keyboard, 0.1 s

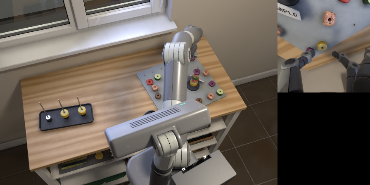R 274 1338 1138, -3 96 29, -97 -10 23, 54, tips 0 -40 176, 30 125 157, 0 37 178, -30 124 157. Base. Camera 2266, 0 84 54, 100 0 0

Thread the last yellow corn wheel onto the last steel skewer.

> f5 w1
